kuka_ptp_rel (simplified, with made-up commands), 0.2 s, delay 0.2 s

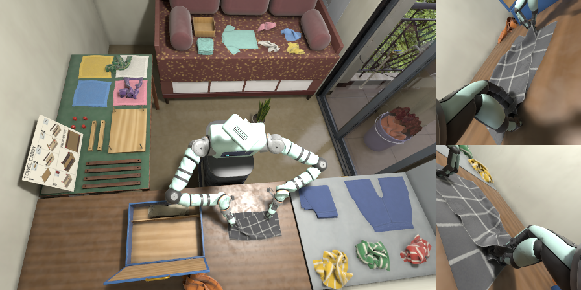R joints 78 51 -83 122 38 -78 108, 503 -49 30, 23 9 -97, 90 36 24, 0, tips 12 35 104, 22 39 105, 2 38 106. L joints 54 79 -63 131 53 -59 72, 449 207 13, 1 0 -100, -90 44 -1, 29, tips 12 -18 105, 18 -59 105, 3 -60 105. Torso joints 162. Base. Camera 720 -303 1580, -44 13 -89, 10 99 9

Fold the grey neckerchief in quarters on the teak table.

R: PTP_REL {A1 0.00, A2 0.00, A3 0.00, A4 0.04, A5 0.00, A6 -0.05, A7 0.03}
L: PTP_REL {A1 -0.12, A2 0.20, A3 0.06, A4 0.35, A5 -0.10, A6 -0.10, A7 0.22}
L: GRIP(15.1)
L: SET_thumb({thumb_x 0.1, thumb_y -1.9, thumb_z 0.0})
L: SET_index({index_x 0.0, index_y 1.5, index_z 0.1})
L: SET_middle({middle_x 0.0, middle_y 2.1, middle_z 0.1})
